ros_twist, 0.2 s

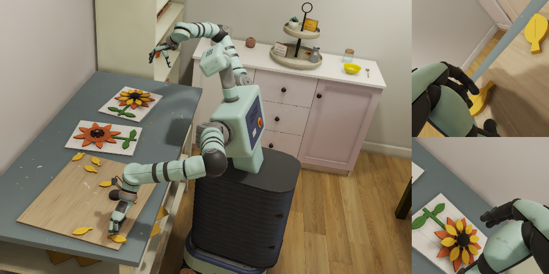R 516 -111 299, 0 0 -100, 100 0 0, 81, tips 13 -10 103, 18 89 104, 3 90 105. L 299 688 29, 1 1 -100, 3 -100 -1, 25, tips 13 -13 91, 14 -65 92, 5 -37 62. Base. Camera -250 1630 1173, 23 -80 -56, -94 -34 10

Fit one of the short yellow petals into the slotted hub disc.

right_twist: {linear: {x: 0.000, y: 0.000, z: 0.000}, angular: {x: 0.00, y: 0.00, z: 0.00}}
right_gripper: {position: 0.081}
right_thumb: {thumb_x: 0.000, thumb_y: 0.000, thumb_z: 0.000}
right_index: {index_x: 0.000, index_y: 0.000, index_z: 0.000}
right_middle: {middle_x: 0.000, middle_y: 0.000, middle_z: 0.000}
left_twist: {linear: {x: -0.082, y: 0.107, z: -0.011}, angular: {x: 0.01, y: -0.01, z: 0.33}}
left_gripper: {position: 0.025}
left_thumb: {thumb_x: 0.000, thumb_y: 0.000, thumb_z: 0.000}
left_index: {index_x: 0.000, index_y: 0.000, index_z: 0.000}
left_middle: {middle_x: 0.000, middle_y: 0.000, middle_z: 0.000}
cmd_vel: {linear: {x: 0.000, y: 0.000}, angular: {z: 0.00}}
